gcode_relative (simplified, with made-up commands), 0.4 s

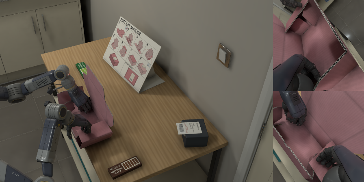R 515 -121 925, -10 -2 -99, 93 36 -10, 62, tips 15 8 124, 22 85 125, 4 85 125, -13 86 122, -28 88 109. L 606 114 835, 20 18 -96, -23 96 13, 11, tips 12 -29 126, 20 -42 114, 4 -69 123, -12 -73 122, -28 -74 109. Base. Camera 299 -1198 2092, 33 68 -65, 90 -44 0

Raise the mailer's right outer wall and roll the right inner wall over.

T1 G91 G1 X-2.8 Y6.7 Z-2.7 A1.7 B-4.4 C-17.4 S61.1
T1 M100 (index) -1.3 -1.3 0.4
T2 G91 G1 X0.0 Y0.0 Z0.0 A0.0 B0.0 C0.0 S0.0
